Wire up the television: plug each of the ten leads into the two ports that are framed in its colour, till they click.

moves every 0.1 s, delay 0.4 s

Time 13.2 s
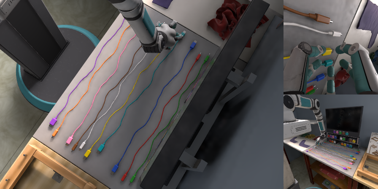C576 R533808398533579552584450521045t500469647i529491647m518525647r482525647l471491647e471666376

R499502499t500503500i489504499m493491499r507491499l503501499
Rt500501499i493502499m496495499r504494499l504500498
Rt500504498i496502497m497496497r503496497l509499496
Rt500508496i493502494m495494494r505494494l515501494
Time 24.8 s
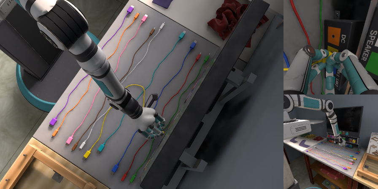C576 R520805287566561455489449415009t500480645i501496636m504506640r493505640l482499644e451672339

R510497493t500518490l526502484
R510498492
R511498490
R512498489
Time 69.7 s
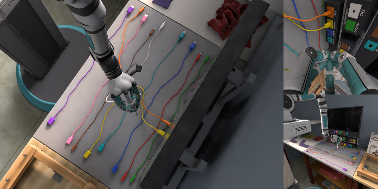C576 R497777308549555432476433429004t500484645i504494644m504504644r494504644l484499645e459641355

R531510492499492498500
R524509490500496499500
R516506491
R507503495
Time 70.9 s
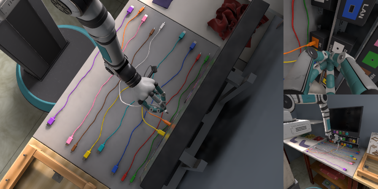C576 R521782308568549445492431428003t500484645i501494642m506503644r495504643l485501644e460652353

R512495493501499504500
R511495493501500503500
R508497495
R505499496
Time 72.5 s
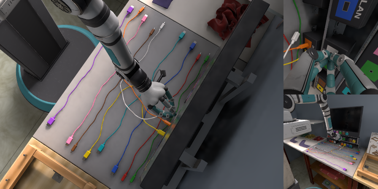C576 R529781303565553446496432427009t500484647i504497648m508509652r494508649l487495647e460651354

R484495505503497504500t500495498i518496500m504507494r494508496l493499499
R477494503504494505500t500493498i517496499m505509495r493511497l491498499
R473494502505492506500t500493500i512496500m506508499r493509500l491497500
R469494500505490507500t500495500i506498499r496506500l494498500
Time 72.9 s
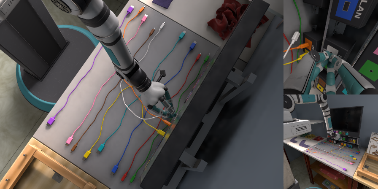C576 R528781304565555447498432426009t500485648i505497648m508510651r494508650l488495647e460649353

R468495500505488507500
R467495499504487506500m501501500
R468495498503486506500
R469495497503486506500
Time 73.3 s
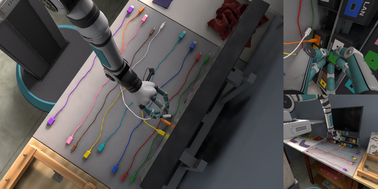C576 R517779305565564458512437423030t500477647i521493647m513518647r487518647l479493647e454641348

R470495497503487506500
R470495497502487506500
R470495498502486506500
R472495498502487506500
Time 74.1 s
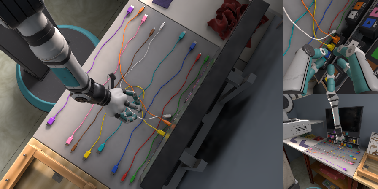C576 R491775304562578490552449431032t500476646i523493647m514519647r486519646l477493647e434629334

hold
R500499501
hold
hold
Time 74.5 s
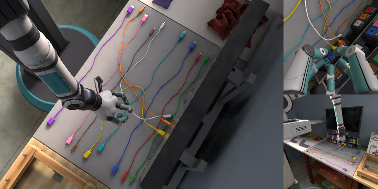C576 R484775303559581497562452437032t500476646i523493647m514519647r486519646l477493647e429627332

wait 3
R500499501
hold
hold
R499498500
R497490495499504499500
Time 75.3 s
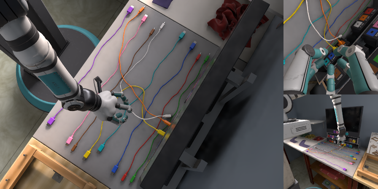C576 R484775303559581497562453437032t500476646i523493647m514519647r486519646l477493647e430627332

R496482490499508498500
R495480483499512497500
R494483477498515496500
R492487473498517496500
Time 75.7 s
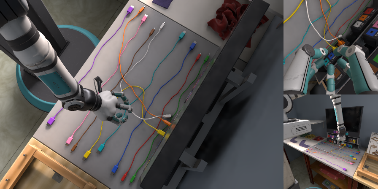C576 R484773302559581495560452436032t500476646i523493647m514519647r486519646l477493647e429626332

R491488471498518496500
R489489471498519497500
R487491472497519497500
R485492472497518497500
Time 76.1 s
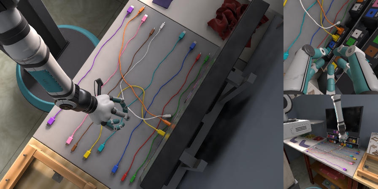C576 R482766293560577481543448426032t500476646i523493647m514519647r486519646l477493647e426622333

R483493473498518498500
R481493473498519498500
R479494475498519498500
R477495477498519499500
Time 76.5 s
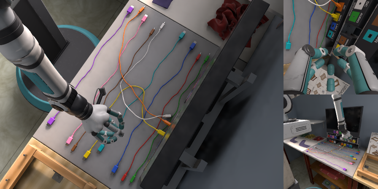C576 R477762279556574462519444419032t500476646i523493647m514519647r486519646l477493647e424620333

R475496478499519499500
R473497480499519499500
R472498481499519499500
R471499484499520500500
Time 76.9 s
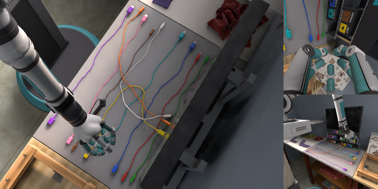C576 R468760267545571446494442419032t500476646i523493647m514519647r486519646l477493647e422620332

R470499486500520500500
R469500489500519500500
R468500491501519500500
R468502494501519500500
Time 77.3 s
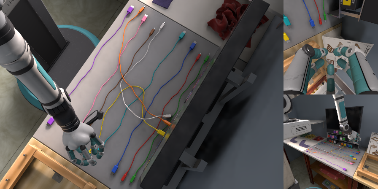C576 R455759258529570435471442424032t500476646i523493647m514519647r486519646l477493647e420620331

R468502496501519500500
R468503499502519500500
R468504501502519500500
R469505503503519500500
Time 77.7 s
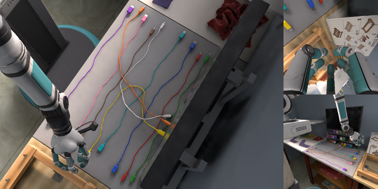C576 R441760254510571430450443435032t500476646i523493647m514519647r486519646l477493647e419620330

R470505505503519500500
R471505508503519500500
R472505510504519500500
R474506512504519499500
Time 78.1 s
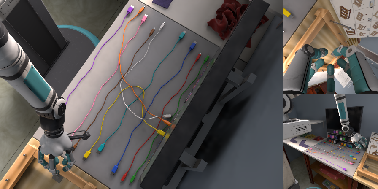C576 R427762253490573433433445449032t500476646i523493647m514519647r486519646l477493647e417621329

R476507514504518499500
R478507516505518498500
R480507517505519498500
R482507518505519498500
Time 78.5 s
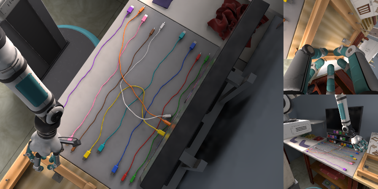C576 R415765257473577442421448467032t500476646i523493647m514519647r486519646l477493647e416622328

R484508519505518498500
R487508520505518497500
R490508521506518496500
R492509521506518496500
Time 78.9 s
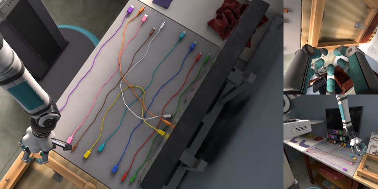C576 R406769265462582457413452487032t500476646i523493647m514519647r486519646l477493647e415623327

R495509521506518496500
R498509521505517496500
R501509520505517495500
R504509520506517494500
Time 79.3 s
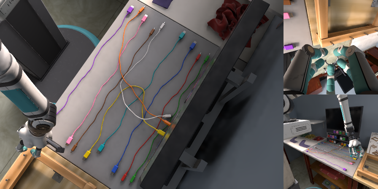C576 R401773274457587475410457507032t500476646i523493647m514519647r486519646l477493647e414624325

R508509518506517494500
R512510516505517493500
R514511515505517493500
R517512512505516493500
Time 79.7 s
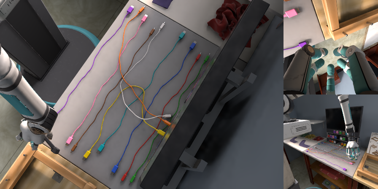C576 R402777283459591494411462527032t500476646i523493647m514519647r486519646l477493647e413626324

R519512508504514494500
R519512503503510495500
R517512501502506496500
R510507500
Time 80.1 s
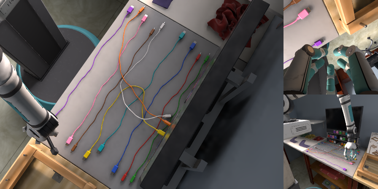C576 R408783289469594510417468545032t500476646i523493647m514519647r486519646l477493647e413630322

hold
hold
hold
hold
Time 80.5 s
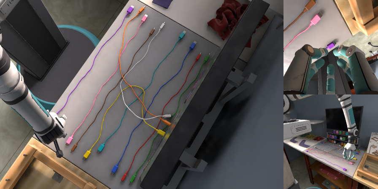C576 R415788290475595516421470553032t500476646i523493647m514519647r486519646l477493647e415636321

hold
R499500500499500500500
R497502498498500499500
R496505496496500498500
R494508494494500497500
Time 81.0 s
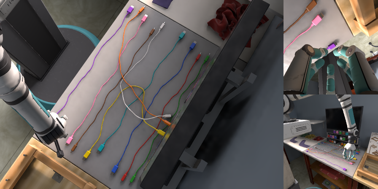C576 R415787290475596516420470553032t500476646i523493647m514519647r486519646l477493647e415635321

R493511492492499496500
R493512491491499494500
R494512490490499492500
R496512491489499491500
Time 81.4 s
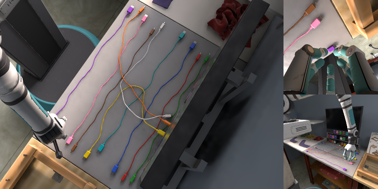C576 R414790287478597511420476554032t500476646i523493647m514519647r486519646l477493647e414636320

R498512492489498489500
R501510495489498488500
R503508497489499486500
R507506500491499485500
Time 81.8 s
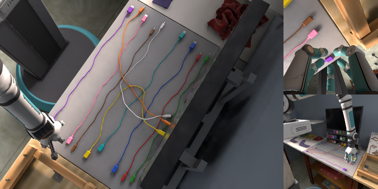C576 R412796282488599496417492556032t500476646i523493647m514519647r486519646l477493647e409638318

R508503503492499485500
R510500505493499485500
R511497507495499485500
R511496508496499486500
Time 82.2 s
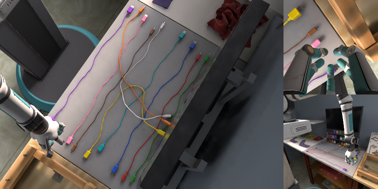C576 R414800280509598482417517553032t500476646i523493647m514519647r486519646l477493647e403639316

R509495509497499487500
R508495508498500489500
R506496507498500492500
R504497505499500495500
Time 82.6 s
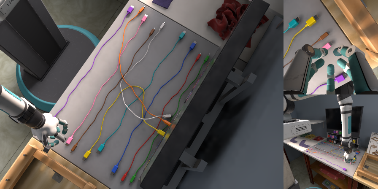C576 R420799282530592474422539550032t500476646i523493647m514519647r486519646l477493647e398641314

hold
hold
hold
Rt500504500i500500501m500500501r500500501l500500501
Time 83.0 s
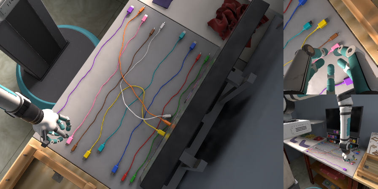C576 R423798285541587472428549549032t500476646i523493647m514519647r486519646l477493647e396642314

Rt500515500i501501504m500500504r501499503l499502504
Rt500534493i500503505m501503507r501502507l500504505
Rt500542485i502503507m500502507r501502507l498505507
Ri500503504m499499504r500504505l500505504
Rt500515491i498503501m500500502l502503501
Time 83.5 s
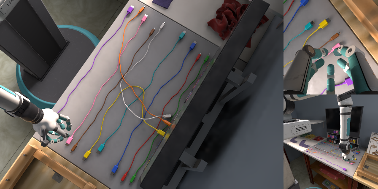C576 R423798285541587472428550549029t500481647i523493648m515520649r486519648l477493648e396642314

Rt500506496i498502500m498498500r503498500l501501500
Rt500501499i499500500m498498499r503496498l501500499
Rt500495504i493500492m496494491r503493490l504499492
Rt500487509i496498475m498496474r500495474l508498475
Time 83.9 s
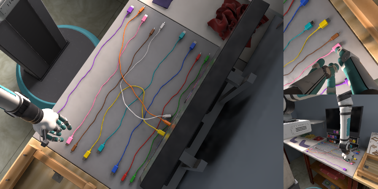C576 R423798285541587472428550549035t500522633i525496655m516522656r486524655l475498655e396642314

Rt500484510i500496460m501500459r497500460l499494461
Rt500481511i510494464m505507464r495507465l492493467
Rt500484510l490495482
Rt500490506
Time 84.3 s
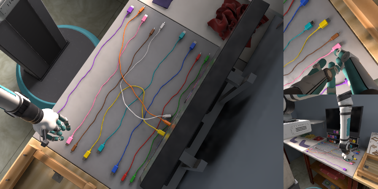C576 R423798285541587472428550549021t500519635i516497645m510514645r490515644l483499644e396642314

Ri503499498m502503497r498503497l496499497
Rl498499496
R504503499
R510510495
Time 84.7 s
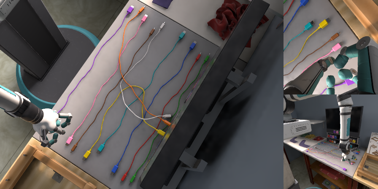C576 R423798285541587472428550549019t500502646i525492609m515520610r485521610l476492612e396642314

R515516491499499499500
R517520490
R513521492
R508520496
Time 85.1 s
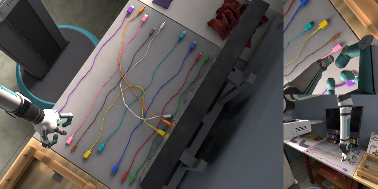C576 R425800284541587472428550549020t500500647i526492609m516522608r484522608l474491608e397644313

R504516498
R501512500
R497508503
R493502506500500501500
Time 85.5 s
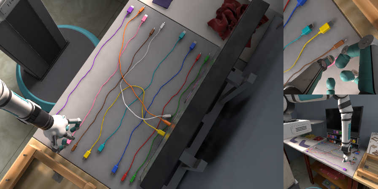C576 R431809280542586472428550548021t500500647i526492609m516522608r484522608l474491608e402654312

R488499511501500502500
R484499514502500503500
R482499516503500504500
R481498517503500505500
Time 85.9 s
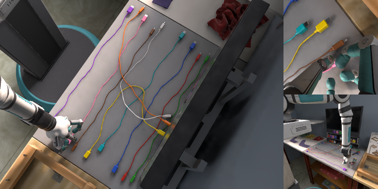C576 R430813281542587472428550548021t500500647i526492609m516522608r484522608l474491608e401658311

R482498517503500504500
R485499515502500503500
R492494509502500503500
R500486501
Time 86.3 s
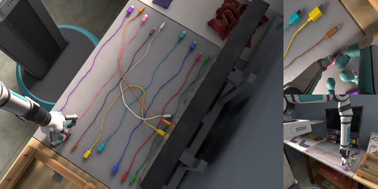C576 R422813287537590476425544550021t500500647i526492609m516522608r484522608l474491608e398655311

R507478495
R510472493499500500500
R513472487496500501500
R516478478494500502500
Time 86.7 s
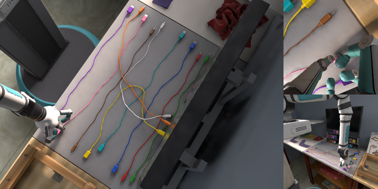C576 R419810291533592478424540551021t500500647i526492609m516522608r484522608l474491608e397651312

R516486475493499503500
R512491478493499502500
R507495486495500501500
R503498494
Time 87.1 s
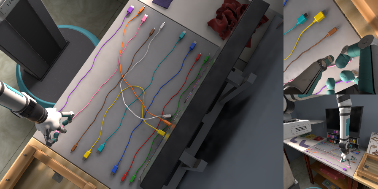C576 R424800284532591474423541549021t500500647i526492609m516522608r484522608l474491608e402642315

hold
hold
hold
hold
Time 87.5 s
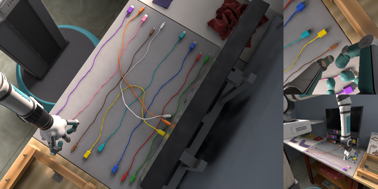C576 R428797277530590467422543545021t500500647i526492609m516522608r484522608l474491608e405641316

R505506497501500497500
R510513493502500494500
R513519491503500492500
R514521490503500491500
R511521493502500494500
R506519497501500497500
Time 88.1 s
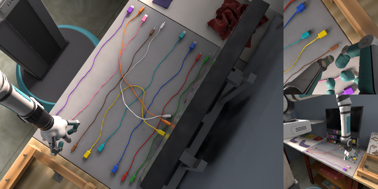C576 R430799276532589468423544546021t500500647i526492609m516522608r484522608l474491608e405645314

R503515500
R500511501
R496505504
R491501508500500501500
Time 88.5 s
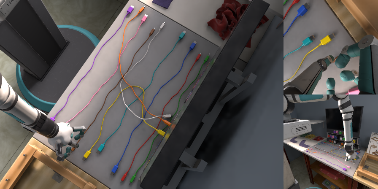C576 R435809273541587472428550548021t500500647i526492609m516522608r484522608l474491608e405656312

R487499511501500502500
R484498514502500503500
R482498517503500504500
R482499517503500505500
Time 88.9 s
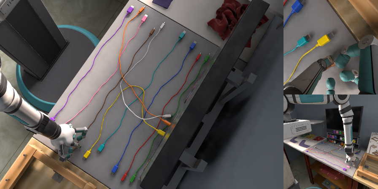C576 R435813273541587472428550548021t500500647i526492609m516522608r484522608l474491608e404659312

R484499515503500504500
R487498512502500503500
R495492505501500502500
R503485500
